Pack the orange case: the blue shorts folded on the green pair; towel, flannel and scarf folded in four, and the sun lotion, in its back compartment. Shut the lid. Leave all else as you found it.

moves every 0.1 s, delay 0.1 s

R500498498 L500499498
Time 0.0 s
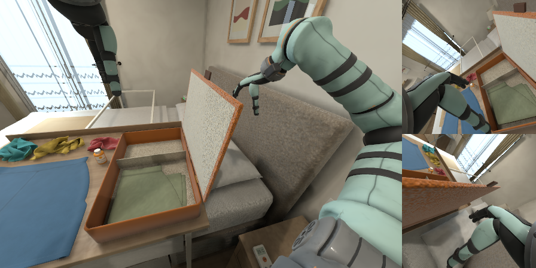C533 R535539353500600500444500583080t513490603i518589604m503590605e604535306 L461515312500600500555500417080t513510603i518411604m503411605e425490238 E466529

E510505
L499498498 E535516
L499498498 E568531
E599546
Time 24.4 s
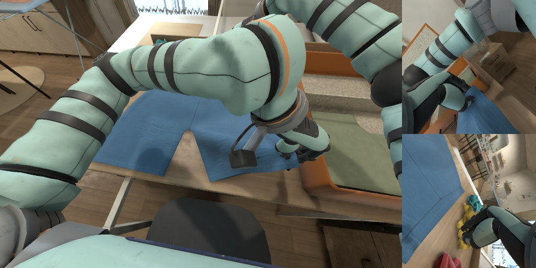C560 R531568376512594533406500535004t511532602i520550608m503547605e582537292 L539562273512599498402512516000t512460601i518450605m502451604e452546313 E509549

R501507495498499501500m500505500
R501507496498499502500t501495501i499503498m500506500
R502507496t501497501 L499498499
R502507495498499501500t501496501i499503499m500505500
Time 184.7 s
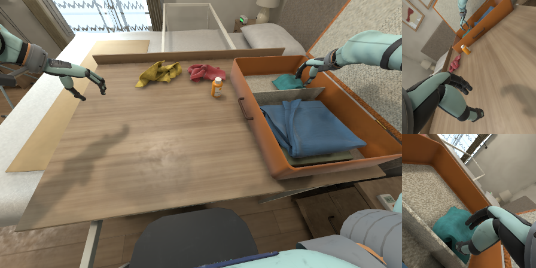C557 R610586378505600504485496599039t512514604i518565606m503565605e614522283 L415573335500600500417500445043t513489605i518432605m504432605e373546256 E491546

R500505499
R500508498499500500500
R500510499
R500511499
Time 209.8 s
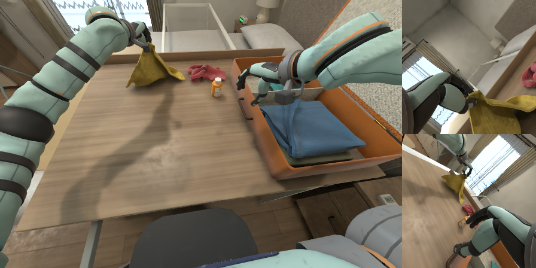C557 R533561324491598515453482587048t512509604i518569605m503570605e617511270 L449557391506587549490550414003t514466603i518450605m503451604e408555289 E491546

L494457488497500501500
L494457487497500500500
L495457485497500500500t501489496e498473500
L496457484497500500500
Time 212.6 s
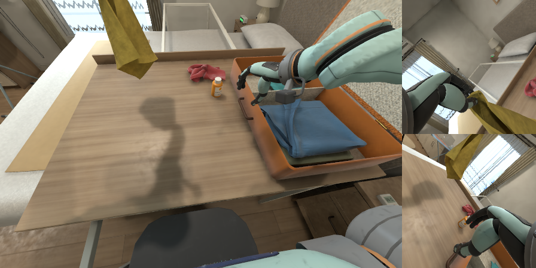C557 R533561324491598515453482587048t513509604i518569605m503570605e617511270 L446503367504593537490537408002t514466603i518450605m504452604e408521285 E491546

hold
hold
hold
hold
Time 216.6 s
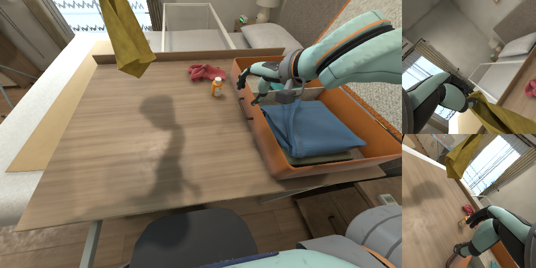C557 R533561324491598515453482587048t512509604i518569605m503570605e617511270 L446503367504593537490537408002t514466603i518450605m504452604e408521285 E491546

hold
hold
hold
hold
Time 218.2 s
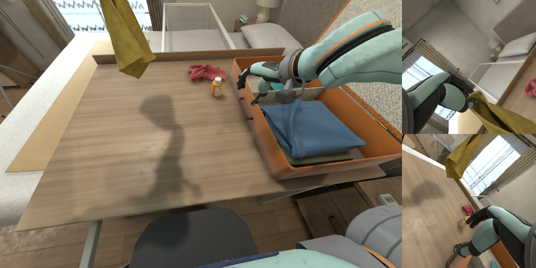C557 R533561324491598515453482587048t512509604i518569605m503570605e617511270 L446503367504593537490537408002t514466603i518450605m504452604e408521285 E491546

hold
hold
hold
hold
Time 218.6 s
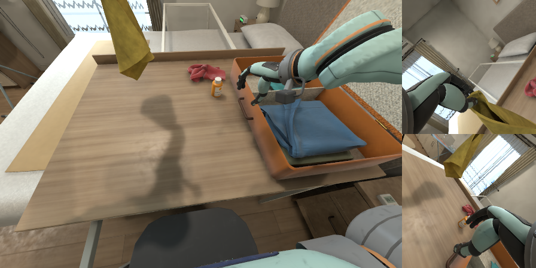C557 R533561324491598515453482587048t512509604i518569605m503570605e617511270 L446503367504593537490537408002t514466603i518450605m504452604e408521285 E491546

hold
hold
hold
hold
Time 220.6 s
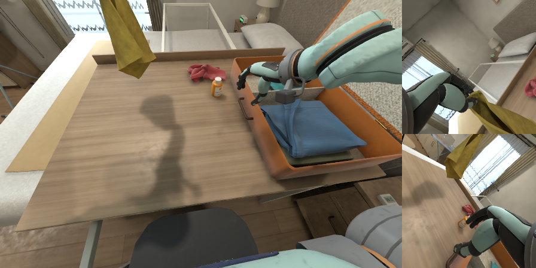C557 R533561324491598515453482587048t512509604i518569605m503570605e617511270 L446503367504593537490537408002t514466603i518450605m504452604e408521285 E491546

R498494507497500503500
R497490517494501506500
R495487525491501509500
R493485529490501512500t500501500i500499500
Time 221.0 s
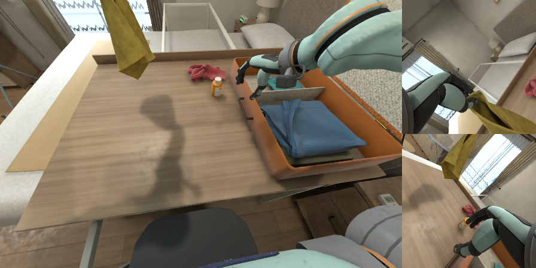C557 R532559329486599509455485588048t513509604i518569605m503570605e616511272 L446503367504593537490537408002t514466603i518450605m504452604e408521285 E491546

R490485530489501513500m500499500
R489486528489501513500e485495518
R487487526489502512500t500501500
R485488524489502512500
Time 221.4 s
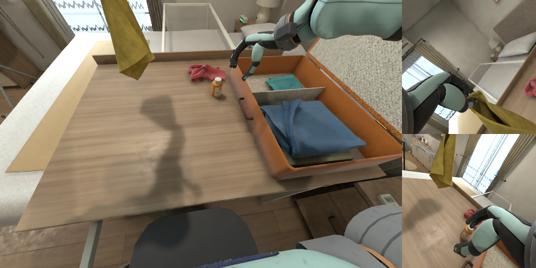C557 R527553342467594492458493591046t513510604i518569605m503569605e611509278 L446504367504593537490537408002t514466603i518450605m504452604e408521285 E491546

R483491522489502513500t500505500i500497500m500498500
R482492520489502513500t500501500i500499500m500499500
R481492518489501513500t500505500i500497500m500498500
R480493516489501513500t500501500i500500501m500499500
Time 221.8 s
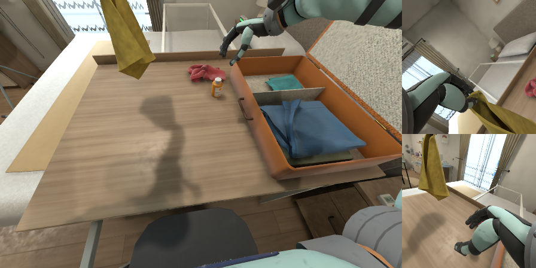C557 R519549352450583477461502592042t513512604i518567605m503568605e604511287 L445504367504593537490537408002t514466603i518450605m504452604e408521285 E491546

R478494514489502512500t500499500
R477495512489502512500t500499500i499500500m500499500e483517521
R476496510489502513500t500499500i500499500e484523522
R475497510489502513500t500501500e485525520
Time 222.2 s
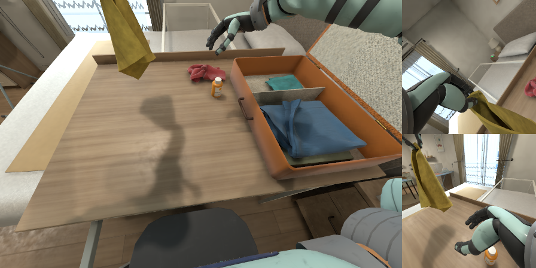C557 R507546358433565463461512591041t513513604i517566606m503566605e596519298 L446504367504593537490537408002t514466603i518450605m504452604e408521285 E491546

R474498507489502513500i500499500e483526519
R473499505489501513500i500499500e482527518
R473498504489501513500m500499500e482528516
R473499502489502513500i500499500e482530515
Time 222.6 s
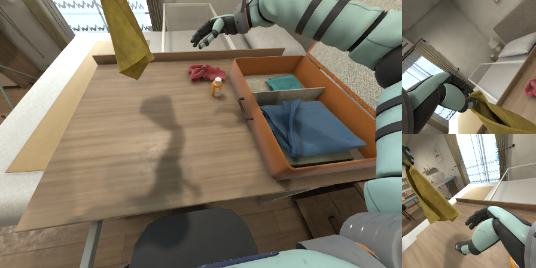C557 R495545361422544455460520589039t513513604i518565606m503566605e588529305 L446503366504593537490537408002t514466603i518450605m504452604e408521285 E491546

R472500500489502512500m500499500e481531513
R471500499489502512500e479531512
R470500497488502513500t500501500i500499500m500499500e478531510
R468501495489501512500e477530508
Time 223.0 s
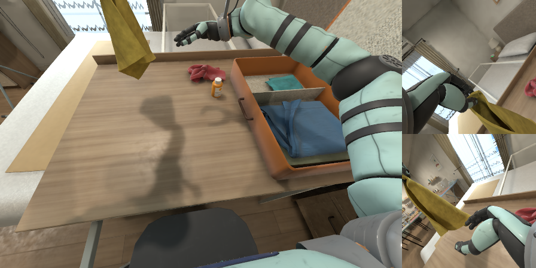C557 R484545362416523451458528586039t513514604i518565606m504565605e583539309 L446504367504593537490537408002t514466603i518450605m504452604e408521285 E491546

R462502492494501507500e472526508
R459504490e469518507
R465503491e474507505
R476501492
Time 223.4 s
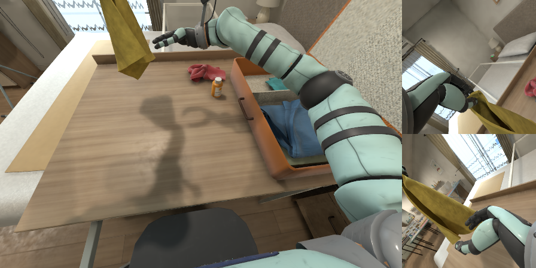C557 R467547359414512451456531584037t513514604i518564606m504564605e572549312 L446503366504593537490537408002t514466603i518450605m504452604e408521285 E491546

R488500494
hold
hold
hold
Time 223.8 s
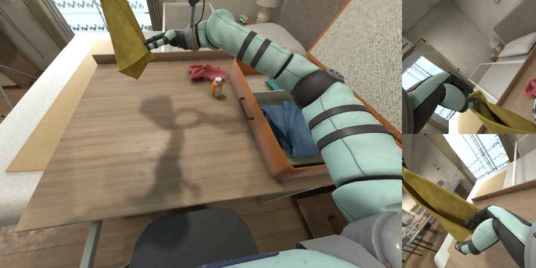C557 R463547357414512451456531585037t513514604i518564606m504564605e568549313 L446503366504593537490537408002t514466603i518450605m504452604e408521285 E491546

hold
hold
hold
R502498498
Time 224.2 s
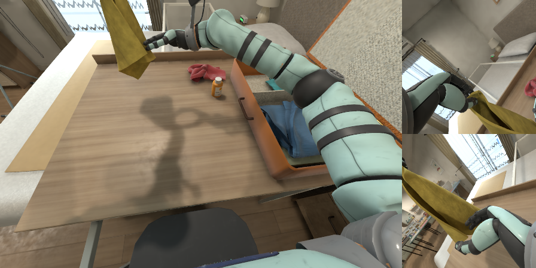C557 R463547357414512451456531585037t513514604i518564606m504564605e568549313 L446503366504593537490537408002t514466603i518450605m504452604e408521285 E491546

hold
hold
R500499499
hold
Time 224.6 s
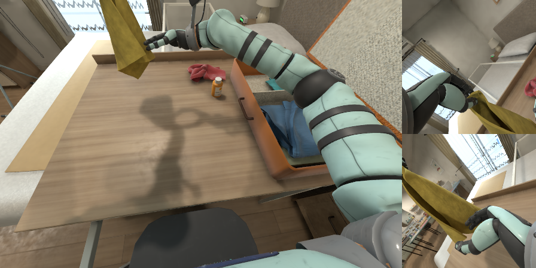C557 R463547357414512451456530585037t513514604i518564606m504564605e568549313 L446503366504593537490537408002t514466603i518450605m504452604e408521285 E491546

hold
hold
hold
hold
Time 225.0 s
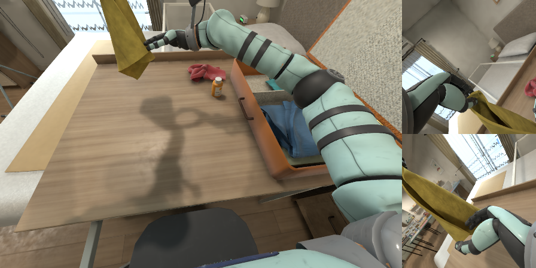C557 R463547358414512451456531585037t513514604i518564606m504564605e568549313 L446503366504593537490537408002t514466603i518450605m504452604e408521285 E491546

hold
hold
hold
hold
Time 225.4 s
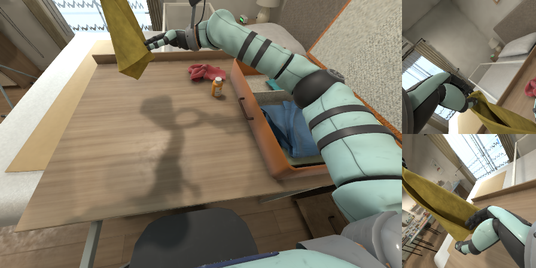C557 R463547358414512451456531585037t513514604i518564606m504564605e568549313 L446503366504593537490537408002t514466603i518450605m504452604e408521285 E491546

hold
hold
hold
hold
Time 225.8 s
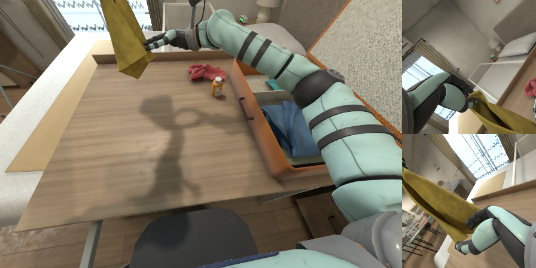C557 R463547358414512451456531585037t513514604i518564606m504564605e568549313 L446503366504593537490537408002t514466603i518450605m504452604e408521285 E491546

hold
hold
hold
hold
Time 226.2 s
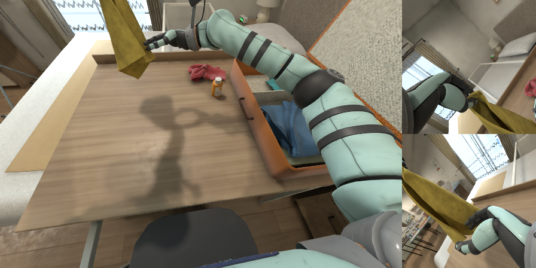C557 R463547358414512451456531585037t513514604i518564606m504564605e568549313 L446503366504593537490537408002t514466603i518450605m504452604e408521285 E491546

hold
hold
hold
hold
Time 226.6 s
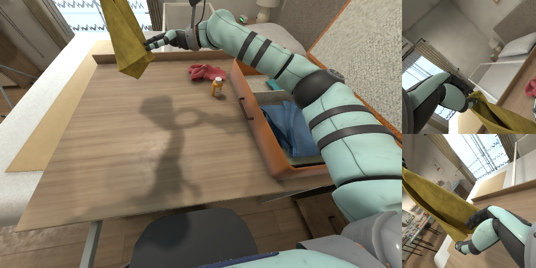C557 R463547358414512451456531585037t513514604i518564606m504564605e568549313 L446503366504593537490537408002t514466603i518450605m504452604e408521285 E491546

hold
hold
hold
hold
R498498497
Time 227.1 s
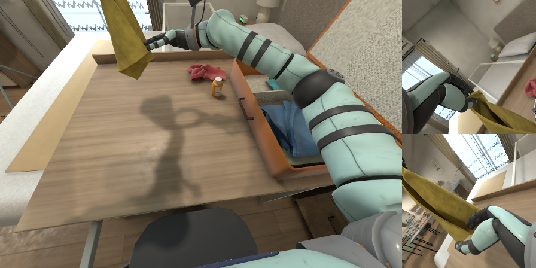C557 R463547358414512451456531585037t513514604i518564606m504564605e568549313 L446503366504593537490537408002t514466603i518450605m504452604e408521285 E491546

R495499495i500499500
R492499493t500504499i500496499m500498499
R490500493t500502500i500499500m500498500
R489500493t500503500i500497500
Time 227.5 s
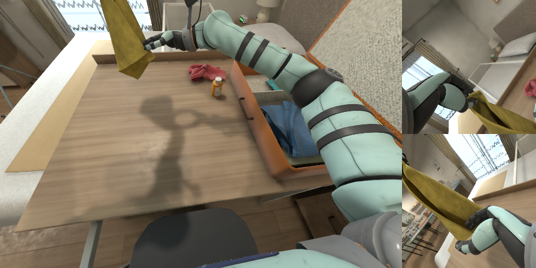C557 R460547356414512451456530585034t513516604i518562605m504563605e567548313 L446503366504593537490537408002t514466603i518450605m504452604e408521285 E491546

R489500492t500500501i500500501
R490499492t500503500i500497500m500499500
R490499492t500501500i500500499
R492499494t499500500
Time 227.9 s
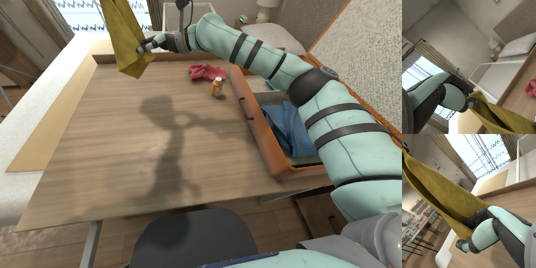C557 R455548353414512451456531585030t513518604i518560605m504562605e564548313 L446503366504593537490537408002t514466603i518450605m504452604e408521285 E491546

R494499495t500499500i500502500
hold
hold
hold
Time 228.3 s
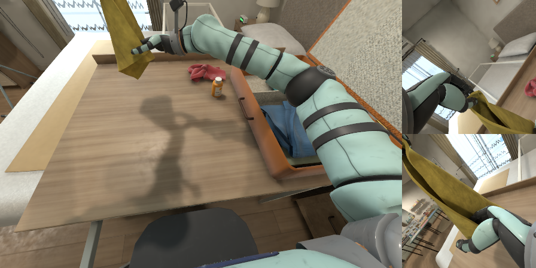C557 R453548352414512451456531585032t513517604i518562605m504562605e563548313 L446503366504593537490537408002t514466603i518450605m504452604e408521285 E491546

hold
Rt500502500i500497500m500497500
Rt500504500m500499500
Rt500502500i500498500m500498500
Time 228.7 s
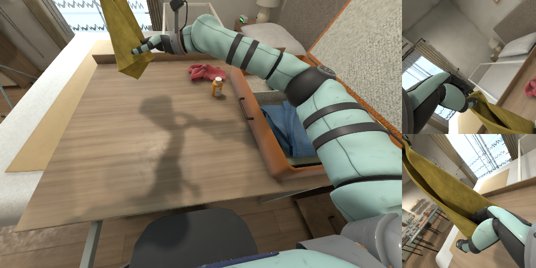C557 R453548352414512451456531585029t513518604i518560605m504560605e563548313 L446503366504593537490537408002t514466603i518450605m504452604e408521285 E491546

Rt500505499i500497499m500498499
Rt500502500i500498500m500497500
Rt500502500m500499500
Rt500506499i500496500m500498500
Rt500501500i500499500m500499500
Rt500505499i500496499m500497500
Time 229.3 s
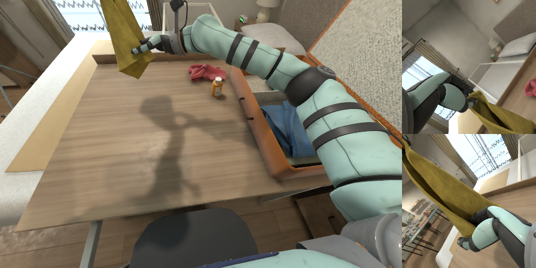C557 R453548352414512451456531585019t513525604i518556605m504557605e563548313 L446503366504593537490537408002t514466603i518450605m504452604e408521285 E491546

Rt500498500i500501500m500501500
Rt500504499i500497499m500499499
Rt500498501i500500501m500499500
Rt500502500i500499500
Rt501508498i500495499m500497500
Rt500500501i500498500m500499500
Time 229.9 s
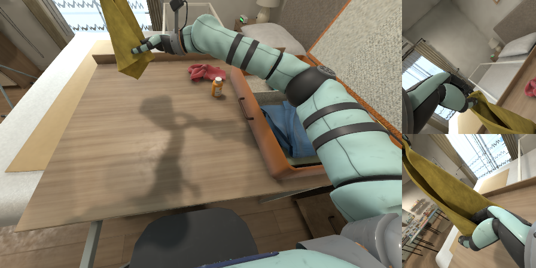C557 R453548352414512451456531585015t513526604i518554605m504555605e563548313 L446503366504593537490537408002t514466603i518450605m504452604e408521285 E491546

Rt500498500i500501500
Rt500503500i500498500m500498500
Rt500499500i500501500m500501500
Rt500504499i500497499m500499499
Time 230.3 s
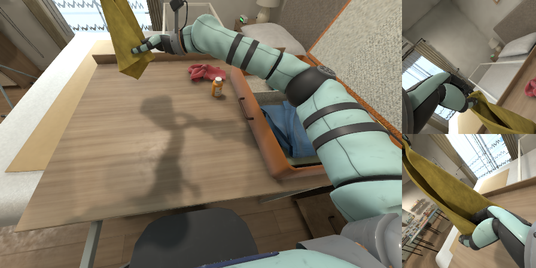C557 R453548352414512451456531585012t513528604i518552605m504554605e563548313 L446503366504593537490537408002t514466603i518450605m504452604e408521285 E491546

Rt499499501i500500501m500499501
Rt500499500i500501500m500500501
Rt500505499i500497499m500498500
Rt500498500i500501500m500499500
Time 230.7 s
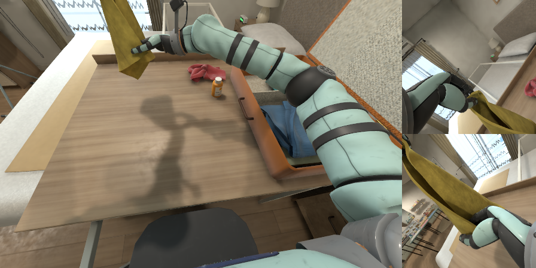C557 R453548352414512451456531585010t513529604i518551605m504553605e563548313 L446503366504593537490537408002t514466603i518450605m504452604e408521285 E491546

Rt500504499i500497500m500498499
Rt501508498i500494499m500497499
Rt501513495i500491497m500496498
Rt499498502i500500501m500497501
Rt500499500i500499500m500500501
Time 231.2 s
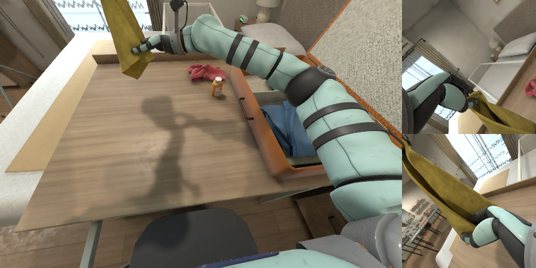C557 R453548352414512451456531585003t513534603i518548604m504550604e563548313 L446503366504593537490537408002t514466603i518450605m504452604e408521285 E491546

Rt500507498i499495498m500498499
Rt501514495i499490497m500495498
Ri499491497
hold
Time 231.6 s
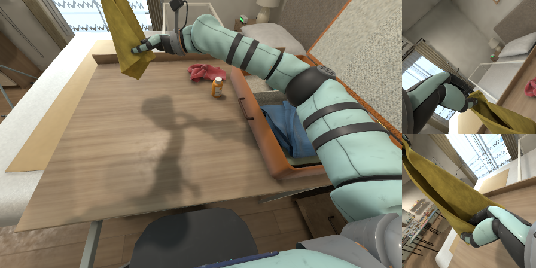C557 R453548352414512451456531585002t513534603i517547605m504549605e563548313 L446503366504593537490537408002t514466603i518450605m504452604e408521285 E491546

Ri500490496
Rt501514495m500496498
hold
Rm500495498
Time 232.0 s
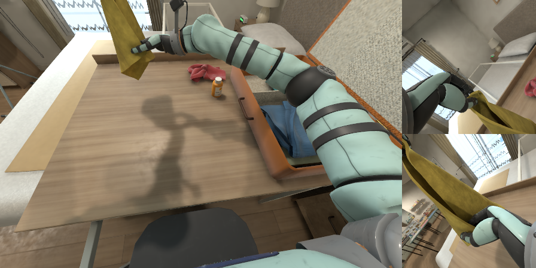C557 R453548352414512451456531585001t513534604i518547605m504548605e563548313 L446503366504593537490537408002t514466603i518450605m504452604e408521285 E491546

hold
Rt501514494
Ri499489496
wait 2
R507498498503500498500 L500500496500497500500
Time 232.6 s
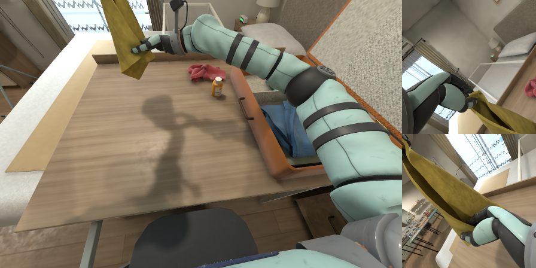C557 R453548352414512451456531585001t513533604i518547605m503548605e563548313 L446503366504593537490537408002t514466603i518450605m504452604e408521285 E491546

R513497497505499495500 L499502493499493500500
R519496496508499492500 L498504489498490500500
R523495495510499491500 L498505487497488500500
R524493495511499490500 L498506487496487500500
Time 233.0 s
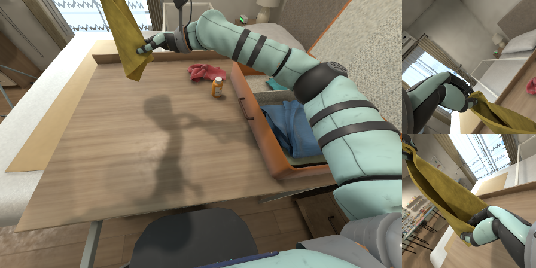C557 R458548351415522452458527586001t513533604i518547605m503548605e568544313 L445505364501593536498536407002t514466603i518450605m504452604e407520284 E491546

R523493495511499489500 L498506488497487500500
R521492495511498489500 L498507488497487500500
R520492495511498489500e511481495 L498507488497487499500
R518492495511499490500 L499507488496487499500
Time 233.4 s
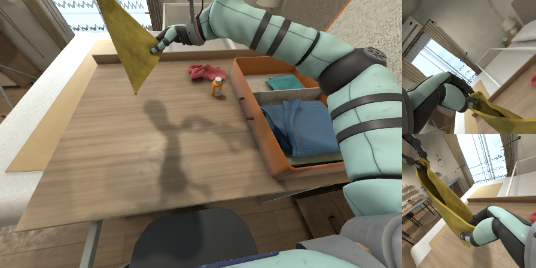C557 R469546350422545456460518590001t513534604i518547605m503548605e577534310 L443509359494595531519531407002t514466603i518451605m504452604e405518282 E491546

R516491495511499490500 L499507487496487500500
R514491495510499489500 L499507488497487500500
R513491495510500489500 L499507489497488499500
R511490495510501489500 L499508488497488499500
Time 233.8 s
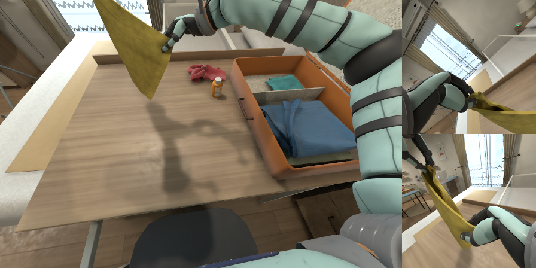C557 R476544349431563464461509592001t513534604i518547605m503548605e581526307 L442513354490596524538526411002t513466603i518451605m504452604e406515282 E491546

R510489494510502488500 L499508488498488498500i499510497
R510488494509503488500 L499508488498488498500
R509487494509503489500 L499508488497488498500
R509485494510503489500 L500508489497488498500m500504498
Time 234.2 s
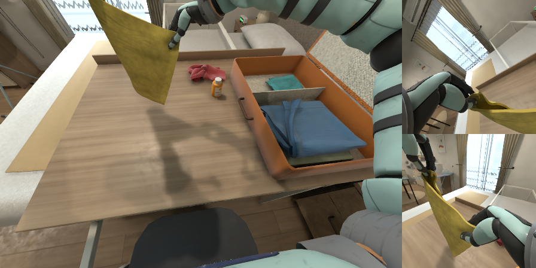C557 R481540347442578477466502594001t513534604i518547605m503548605e582517304 L442518349488597519554522419002t513466604i518451605m504452604e406511279 E491546

R508484495510503488500 L500509489498489498500
R507484495509503488500 L500509489498489499500
R505483495509503489500 L500509489497488499500
R504482494509503489500 L500509490497488498500e507483493
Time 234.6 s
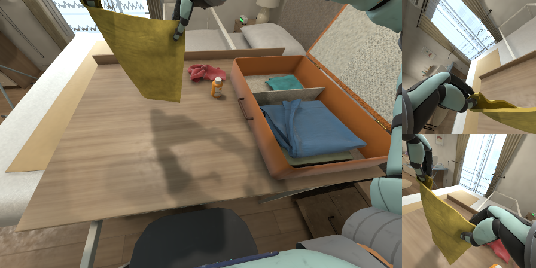C557 R485534346456589492470494595001t513534604i518547605m503548605e581508301 L442523345487598513568518429002t512466604i518452605m503452604e407505277 E491546

R504482494509503489500 L500509490498489498500e507484493
R503485495508502491500 L500506491499491498500m500504499e507487495
R501490497505501493500 L500504494499494499500e506492498
R500494498 L501501497499497499500
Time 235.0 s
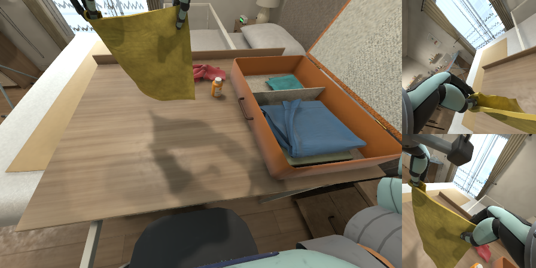C557 R487528345468595503472487595001t513534604i518547605m503548605e578503299 L442526342488599509578515439001t512466604i518452605m503453604e409500274 E491546

R500498499501501499500 Lt503486494i499510496m501504498
L500499499
hold
R500498498
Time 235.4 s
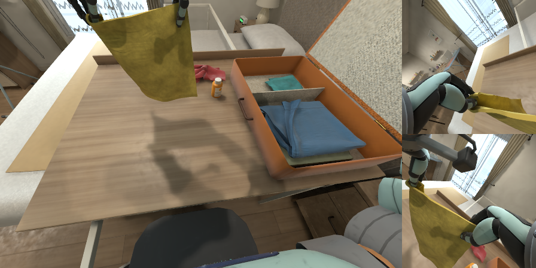C556 R487528345471596506473486595001t513534604i518547605m503548605e577502298 L442527341489599508580514441001t512466604i518452605m504453604e410499274 E491546

hold
L501498498
L502499498
hold
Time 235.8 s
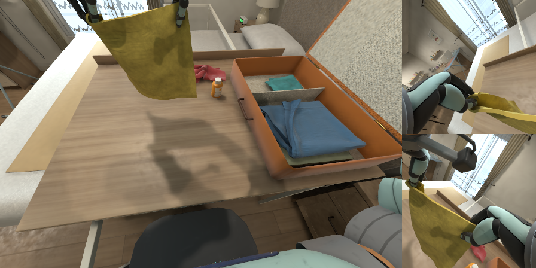C556 R487527345471596506473486595001t513534604i518547605m503548605e577502298 L442527341489599508580514441001t512467604i518452605m504453604e410499274 E491546

hold
hold
hold
hold
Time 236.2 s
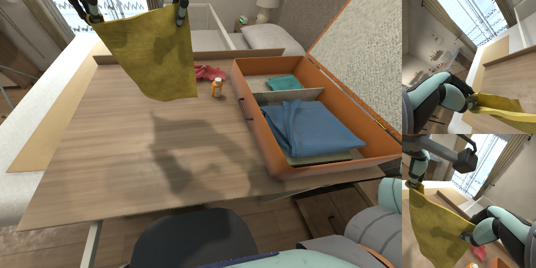C556 R487528345471596506473486595001t513534604i518547605m503548605e577502298 L442528341489599508580514441001t512467604i518452605m504453604e410499274 E491546

hold
hold
hold
hold
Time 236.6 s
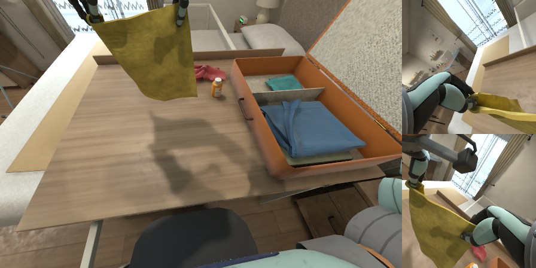C556 R487528345471596506473486595001t513534604i518547605m503548605e577502298 L442528341489599508580514441001t512467604i518452605m504453604e410499274 E491546

hold
hold
hold
hold
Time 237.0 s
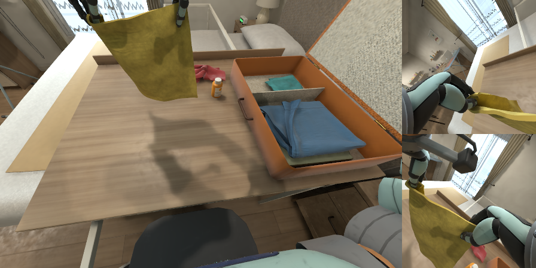C556 R487528345471596506473486595001t513534604i518547605m503548605e577502298 L442528341489599508580514441001t512467604i518452605m504453604e410499274 E491546

hold
hold
hold
hold
